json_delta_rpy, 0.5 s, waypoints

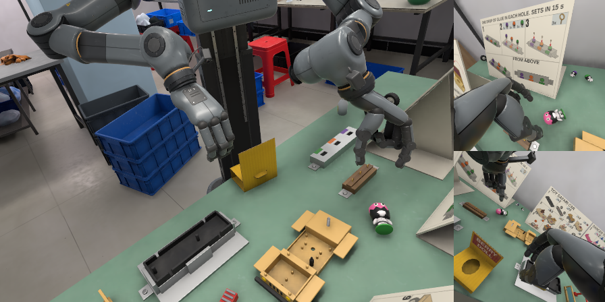R 524 -192 169, 1 1 -100, 95 32 1, 27, tips 17 25 124, 25 69 125, 6 69 124, -15 69 121. L 661 98 125, 25 -25 -94, -30 -94 17, 36, tips 17 -10 124, 27 -81 125, 6 -44 75, -13 -40 67. Base. Camera 1024 -263 510, -80 14 -58, 28 95 -15

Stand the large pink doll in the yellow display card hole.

{"right": {"position": {"x": 0.1, "y": 0.1, "z": -0.4}, "thumb": {"thumb_x": 0.1, "thumb_y": 0.1, "thumb_z": 0.0}, "index": {"index_x": 0.4, "index_y": -0.1, "index_z": 0.0}, "middle": {"middle_x": 0.0, "middle_y": -0.3, "middle_z": -0.7}, "ring": {"ring_x": 0.0, "ring_y": -0.3, "ring_z": -0.1}}, "left": {"position": {"x": 25.0, "y": -0.7, "z": -69.7}, "rotation": {"roll": 5.3, "pitch": -3.5, "yaw": 0.5}, "grip": 0.37, "thumb": {"thumb_x": -0.9, "thumb_y": -1.3, "thumb_z": -0.4}, "index": {"index_x": -0.1, "index_y": 0.5, "index_z": -0.1}, "middle": {"middle_x": 0.0, "middle_y": 0.0, "middle_z": -1.0}, "ring": {"ring_x": 0.0, "ring_y": 0.0, "ring_z": -0.2}}}
